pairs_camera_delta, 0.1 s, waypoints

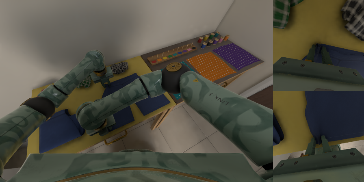R -148 188 508, 0 53 85, 90 -37 23, 22. L -191 -39 650, 0 53 85, 90 -37 23, 22. Base. Head 0 58. Camera 1305, 0 -53 -85

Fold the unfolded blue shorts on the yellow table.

R: position x=+4 y=+0 z=+4 rotation rx=+0.1 ry=-0.5 rz=+0.2 grip=-8 | L: position x=+4 y=-1 z=+3 rotation rx=+0.2 ry=-0.3 rz=+0.4 grip=-9 | base forward=+0 left=+0 turn_left=+0.0 | head pan=-0.2 tilt=+0.0
